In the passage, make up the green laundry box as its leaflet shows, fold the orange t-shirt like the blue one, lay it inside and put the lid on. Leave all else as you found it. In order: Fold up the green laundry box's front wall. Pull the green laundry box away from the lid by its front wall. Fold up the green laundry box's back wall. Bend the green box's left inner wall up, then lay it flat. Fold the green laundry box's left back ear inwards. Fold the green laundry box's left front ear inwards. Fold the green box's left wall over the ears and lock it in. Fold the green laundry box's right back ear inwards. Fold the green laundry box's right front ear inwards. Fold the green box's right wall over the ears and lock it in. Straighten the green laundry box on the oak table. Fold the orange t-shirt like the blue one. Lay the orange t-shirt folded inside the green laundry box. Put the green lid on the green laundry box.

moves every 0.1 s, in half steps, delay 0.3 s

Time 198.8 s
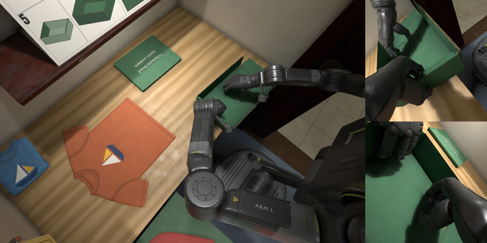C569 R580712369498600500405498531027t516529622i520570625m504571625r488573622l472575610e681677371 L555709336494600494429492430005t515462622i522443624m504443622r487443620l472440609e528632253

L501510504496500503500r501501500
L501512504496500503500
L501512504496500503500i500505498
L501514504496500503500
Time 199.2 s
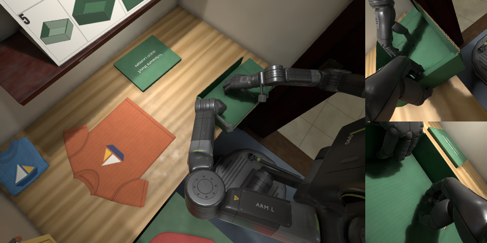C569 R580712369498600500405498531027t515529622i520571625m504571625r488573622l472575610e681677371 L555709336493599493429490430005t515463623i521444624m504443622r487443620l472440609e528632254

hold
Li500503499
hold
hold
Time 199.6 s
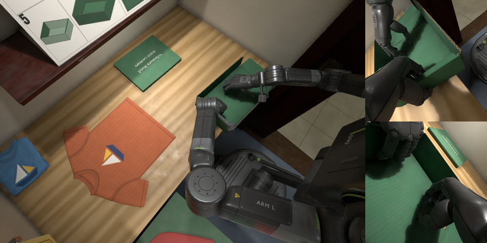C569 R580712369497600500405497531027t515529622i520571625m504571625r488573622l472575610e681677371 L555710337491599491430487430005t514464623i521444623m504444622r488443620l472440609e528631256

hold
R508528497
R508514497 L500508502t501474489i500509497m501505498r500503499
R508496497i501501501 L500504502t502472487i499510496
R506472497t500493501i501501500m500501500l500501500 L500502502t502470486i499511496m500507497l500502500
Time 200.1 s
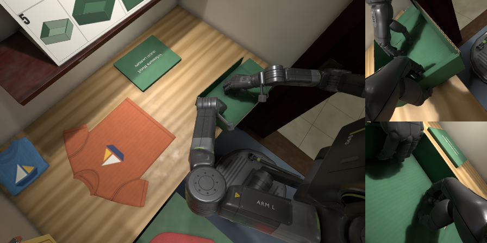C569 R580712369497600500405497531027t515529622i520571625m504571625r488573622l472575610e681678371 L555710337490599490430486430005t514464623i521444623m504444621r488443620l472440609e529631256

R502446500t500495501i501501500m500502500r500501500l500502500 L500500502m500508497
R498430500t500494501i500505500m500505500r500505500l500505500 Li499512495r500504498
R498428500t500497500i500503500m500503500r500503500l500503500
R498430498t500494500i500506500m500506500r500506500l500506500
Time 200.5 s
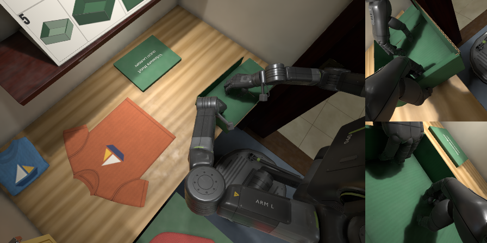C569 R581709368500600500405500531036t515522624i521572625m504572625r488573622l472575610e681677372 L555710337491599490430486430004t514463623i521444624m504444622r488444620l472441609e528631256

R498432500t500498500i500502500m500502500r500501500l500501500 Lt502472487
R498440498t500493500i500506500m500506500r500506500l500505499
R500450500t500495500 Lt502473488i500511496r501503498
R500470498l500504500
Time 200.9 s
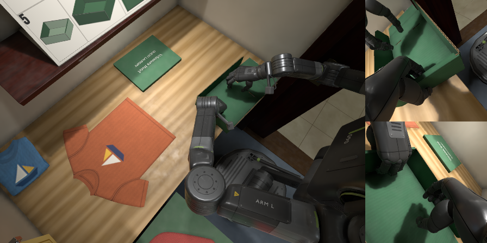C569 R581695368500600500405500530047t515516624i521578625m504578625r488579622l472581610e677674375 L555710337491599490430486430004t514462623i521444624m504444622r488444620l472442609e528631256

hold
Lt502475489i499510497r500502499
L502502500
Lt501477490i499509497m500507497
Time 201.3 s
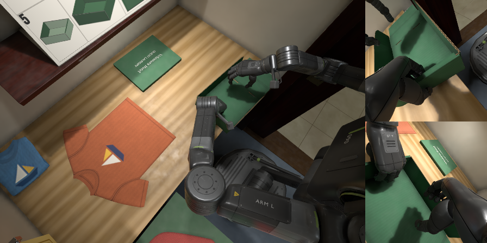C569 R580687369500600500405500530057t515511624i521582625m504583625r487583622l472586609e673671378 L555710337491599490430486430004t514462623i522444624m504444622r488443620l472442609e528631256

Lt501478491i499508497
Lt501479491i499507497
R502500498 Lt501480492m501506497
Lr500501499
hold
R502498498 Lt501477491i499509497m500508497l500502500
Lt501476490i499510497m500509497
Lt501475490
Re499510492 Lt501476490
Re491530471 Lt501479491i500508496m500508496
Re484546452 Lt501481493i500507497m500507497r500500501
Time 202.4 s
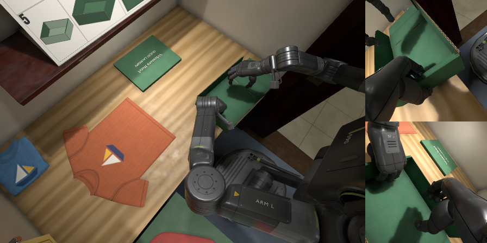C569 R580687368500600500405500530057t515511624i521582625m504583625r487583622l472586609e673671378 L555710337491599490430486430004t514463623i521444624m504444622r488443619l472444609e528631256

Re478550443 Lt500484494i500506498m500506497
Re476546441 Li499505498
Re480534455 Lr500499501
Le501494504
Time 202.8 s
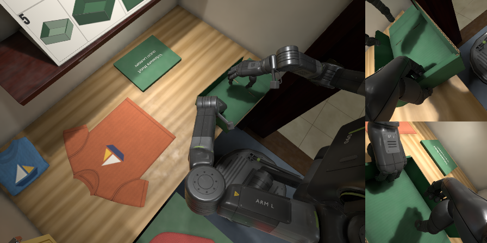C569 R580687368500600499405500530057t515511624i521582625m504583625r487583622l472586609e672676373 L555710337491599490430486430004t514463624i522444624m504444623r488443620l472444609e528631256

Lt501483494i500507498r500501500
Lt501480492i500508497m501507497
hold
Lr500502500
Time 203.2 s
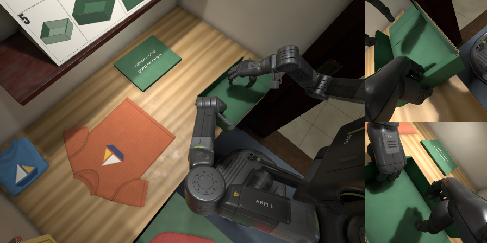C569 R580687368500600499405500530057t515511624i521582625m504583625r487583622l472586609e668682364 L555710337491599490430487430004t514463623i521444624m503444622r488442621l472444609e528630256

R498496502500498502500t500497500i500504500m500503500r500503500l500503500 L498502498500502500500i499507498
R494494511502494510500t500491500i500509500m500509500r500509500l500508498 L485498496500504500500
R487490518503490516500t500486500i500514500m500514500r500514500l500511496 L473496494500506500500
R483490521501490520500t500483499i500513500m500516500r500516500l500512495 L462496492500508500500t501481493m500508496r500502499
R481488521501490520500t501485499i500514499m500515500r500515500l500511494 L460496491500510500500t501482493
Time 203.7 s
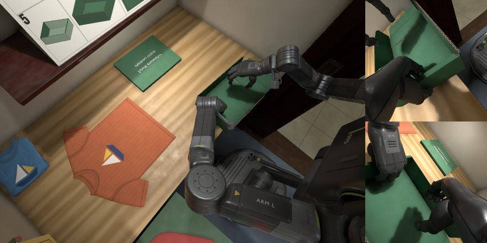C569 R580687368500600500405500530058t515510624i521583625m504584625r487584622l472587610e668682364 L555710337491599490429486430004t514463623i522444624m504444622r488443621l472444609e528630257

R483490521501488520500r500508500 L460498491500510500500t501483494m501507497
R484490523503488520500t500496499r500504499 L460498491500510502500t500484495i499507498
R484490523503488520500 L460498491500512502500t500485495m501506498r500501500
R484488523501490520500 L460498491500512500500t500486495i500506497
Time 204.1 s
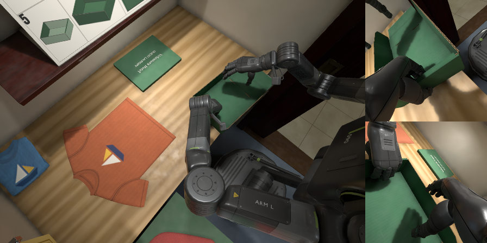C569 R577686373488599500404488524095t515492624i521601625m504602625r487603622l472601604e672682365 L549709336490599491426487434004t514463624i522443625m503444623r487444621l472444609e528631255

R483490521501488520500 L460498493500510500500t500488496i500506498m500505498
R483490521501488520500 L458498493500510500500t500490496i500505498m500504498
R483490521503488520500 L460498493500510502500
R484490523503490520500 L460498491500510502500m500503499
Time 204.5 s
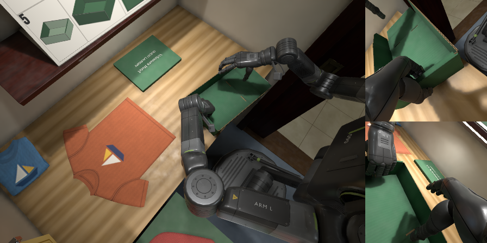C569 R572684377475597500404475515096t515488623i521606624m504606625r487607621l473601604e674682366 L540709334489599492421486440005t514463624i521443625m504444623r487444621l472444609e528632254

R484490523501490520500 L462498490500510500500t500487496m500504498
R484490523501488520500 L460498491500512500500t501484494i499507497m500505498
R484490523501488520500 L460498493500512500500t501483494
R484490523503488520500e494500501 L460498493500510502500i499508497l500501500
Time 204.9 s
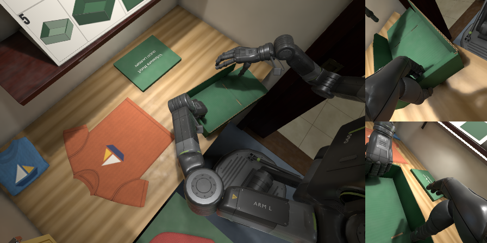C569 R568682382462593500408463507096t515488623i521606624m504606625r487607621l473601604e676681366 L532709333488599493417486446005t515464624i522443625m504444623r487444621l472444609e529634255

R482490523501490520500 L460498493500510502500t501483494m501506498
R481490521501488520500 L460498491500510502500
R481490521501488520500 L460498491498510500500
R485490521503490518500 L464498492498510500500t500485495m500506497r500502500
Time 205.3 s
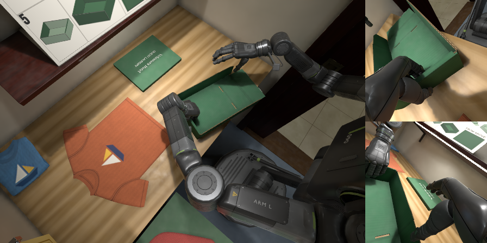C569 R564680387451587497413451499096t515488623i521606624m504606625r487607621l473601604e677680367 L524709332488599494413487452005t515463624i521443625m504444623r487444621l472444609e530635257

L479498493t500486495i500507498
R498496502 L493498497t500487495m500505497
Lt500487496m500505498
Lt499488496i499506498m500504498
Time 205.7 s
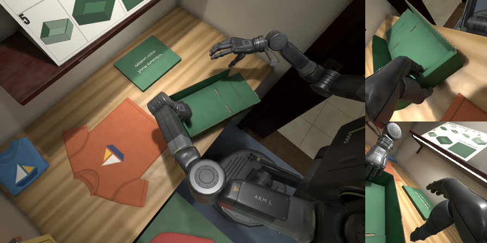C569 R560678391440580494421440492096t515488623i521606624m504606625r487607621l473601604e674680368 L516709330488599494410486458005t515463624i521443625m504444624r487444621l472445609e532636262

hold
Lt499489496i499505498
Lt500490497m501503499
L501496496e498492498
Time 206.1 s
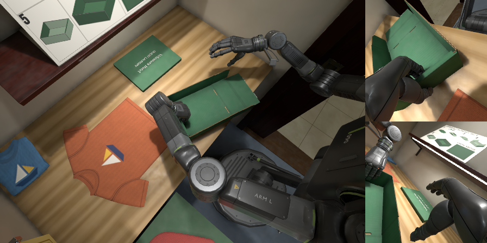C569 R560678392439579494422439491096t515488623i521606624m504606625r487607621l473601604e674680368 L515709330487599494410486459005t515464624i521443625m504444623r487445621l472445609e532636262

hold
Lt500489496
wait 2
Lt499488496i500506498m500504498
Lt499487496i500507498m500505498
Lt500486496
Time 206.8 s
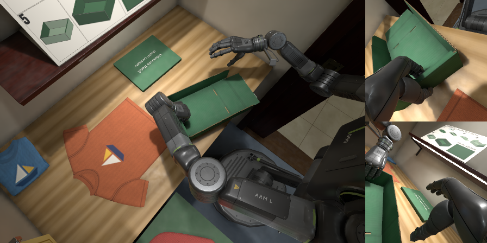C569 R560678392439579494422439491096t515488623i521606624m504606625r487607621l473602604e674680368 L515709330487599494410486459005t515464624i521443625m504444623r487445621l472445609e531634262

hold
Lt499488496i500506498m500504498
Lt499490497i500504499m500503499
Lt499492497i500503499m500502499r501500500
Lt500494498m500501500
Lt500496498i499502499m500500501r500499500
Li499503499
Lt499494498m500501500r500501500
Lt500491498i500505499m500502499
Lt500489497i500506498m500503498
Lr500502499
Lt500491498i500504499l500501500
Lt499493498i500503499r500501500
Lt499494498m500502500
Lt500495498i500502499m500501500
Lt500496498
Lt500496499m501500500
Lt500494499i499503499m501501500
Lt500490497i499505498m500502499
Lm500503499
Lt500492498i500504499
Lt500493498m500502499
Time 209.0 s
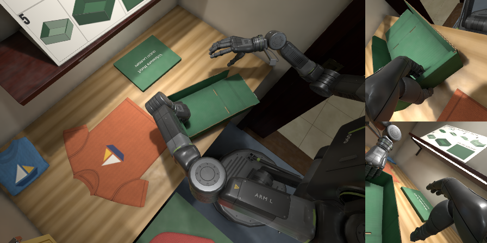C569 R560678392439579494422439491096t515488623i521606624m504606625r487607621l472603603e674680368 L515709330487599494410486459006t515464625i521443625m504443625r488445622l472446609e531635262

Lt500494498
Lt499495498i500502499m500501499r499500500
Lt499496499i500502500m500501500
Lt500495499
R500498500500498502500 L500496498t500497500m500501500
R496498503499496504500 L500494498t500499500i500500499m500500499r501500500
R493498507499496504500 L502486498t500500499
R493498507499496504500 L502472498t500501499i500499499m500499499r500499500l500499500
R493498507501496504500 L502458498t500499499i500501500m500501500r500501500l500499500
R493500505501494504500 L504448499502496500500t500499500i500500501m500500501r500499500
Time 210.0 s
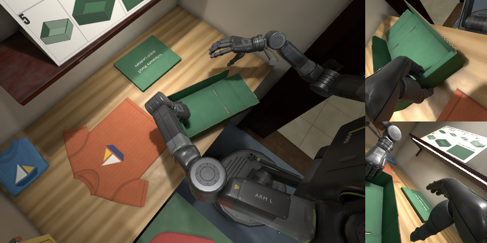C569 R560678392438578493422438491096t515488623i521606624m504606625r487607621l472603603e673680368 L515709330487599494410486459007t515465625i521442626m504443625r487445622l472446609e531634262

R493500507501494504500 L506446499502494498500t500505500i500495500m500495500r500494500l500494500
R493500507499494506500 L506446499501492496500t500512500i500489500m500488500r500486500l500487500
R495498507 L508448501501494496500t500514500i500487500m500486501r500488499l500485500e492472487
R497502505499498504500 L508448501502492498500t500509500m500490501r500490499
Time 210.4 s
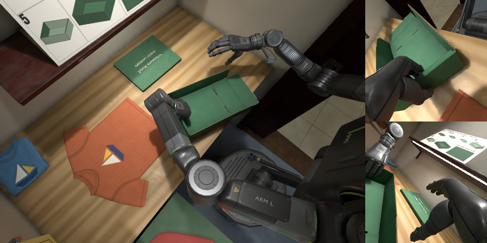C569 R558679394436577490424436488096t515488623i521606624m504606625r487607621l472603603e671680368 L515702330487599494410486459009t515466624i521442625m504443625r487445622l472445609e530631259

R498504502500498502500 L508456501502488498500t500503500r500494500l501491500
R500506500 L509474505503480495500
R500506500 L511490506503472495500l500497500
R500508498 L514498508504468497500
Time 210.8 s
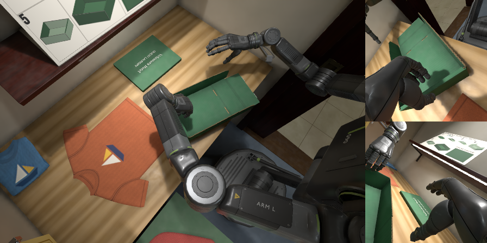C569 R556679395434574488427433486096t515488623i521606624m504606625r487607621l472603603e669679368 L516692330490599495412488454035t515479624i521429626m504429625r487431621l472430609e528626256

R500508498 L512498508502468498500
R502508498 L512496510502468498500
R502508500 L512498508502468498500
R502508500 L514496508504468499500e494490479
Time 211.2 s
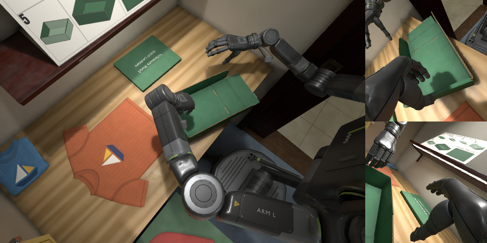C569 R556681396434574488427433486096t515488623i521606624m504606625r487607621l472603603e668680368 L518689332493600495421491439037t515479624i521428626m504428625r487427622l472425610e526625251

R502508498 L512498508504468499500e495488481
R502508498 L512496508504468497500e495488485
R502508498 L514502508504468497500
R500506500 L514504510504470499500
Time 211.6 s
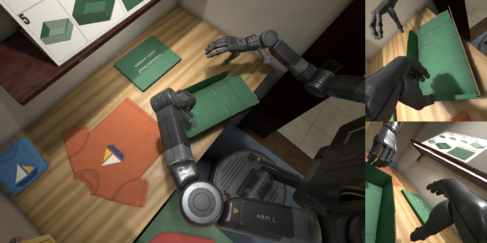C569 R556683396434574488427433486096t515488623i521606624m504606625r487607621l472603603e668680367 L521689334495600495436493423037t515479624i521428626m504428625r487427622l472425610e525624247

R502508500 L516510509502470500500
R502508500 L516510509504472499500
R502508498 L518512509504472499500
R502508498 L518512509504472499500
